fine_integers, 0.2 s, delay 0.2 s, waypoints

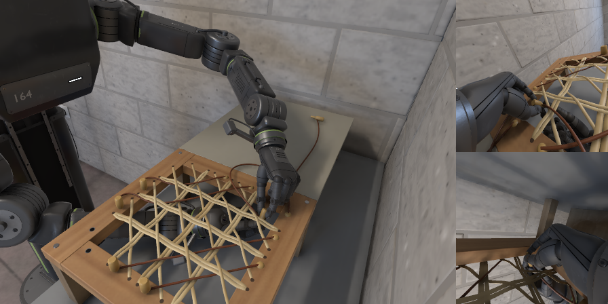R 621 20 865, 68 -13 72, 61 64 -47, 0, tips 13 33 105, 13 47 106, 6 37 55, -8 34 50, -18 33 45. L 627 35 893, 5 -49 -87, -78 53 -34, 5, tips 13 -27 104, 14 -51 105, 5 -38 52, -9 -36 47, -18 -35 43. Base. Camera 731 -315 1261, -39 73 -56, 87 49 3
62102,1988,86464,-2181,7635,-8769,0,1263,3250,10504,1344,4688,10552,568,3656,5482,-786,3362,4961,-1788,3329,4492,62653,3486,89344,12616,-25936,7103,489,1282,-2711,10441,1375,-5147,10533,548,-3771,5243,-868,-3600,4707,-1822,-3481,4264,0,0,0

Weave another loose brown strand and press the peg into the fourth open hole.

62026,1639,85185,-2580,8483,-8705,0,1367,4364,10137,1548,3761,10212,567,3756,5323,-788,3464,4804,-1787,3431,4322,62484,3919,91683,13108,-26470,6148,899,1287,-2387,10439,1370,-5470,10523,548,-3671,5443,-868,-3600,4807,-1822,-3480,4364,-4,-13,2
